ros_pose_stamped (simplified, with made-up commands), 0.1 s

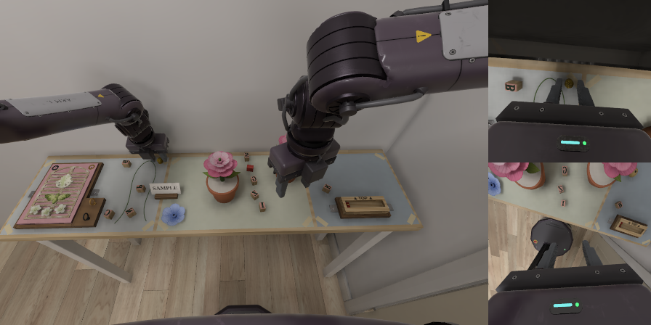R 381 -108 231, 0 0 -100, 38 -92 0, 50. L 630 279 25, 21 0 -98, 0 -100 0, 29. Base. Camera 132 -1 631, 61 -1 -79, -2 -100 0
right_pose: {position: {x: 0.3805, y: -0.1084, z: 0.2314}, orientation: {x: 0.981, y: 0.194, z: -0.001, w: 0.000}}
right_gripper: {position: 0.0496}
left_pose: {position: {x: 0.6303, y: 0.2788, z: 0.0245}, orientation: {x: 0.995, y: 0.001, z: 0.105, w: 0.002}}
left_gripper: {position: 0.0293}
base: {forward: 0.0000, left: 0.0000, turn_left: 0.000}

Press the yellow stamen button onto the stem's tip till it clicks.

right_pose: {position: {x: 0.3807, y: -0.1083, z: 0.2314}, orientation: {x: 0.981, y: 0.194, z: -0.001, w: 0.000}}
left_pose: {position: {x: 0.6303, y: 0.2788, z: 0.0246}, orientation: {x: 0.994, y: 0.001, z: 0.105, w: 0.002}}
left_gripper: {position: 0.0101}
base: {forward: 0.0001, left: 0.0000, turn_left: 0.000}
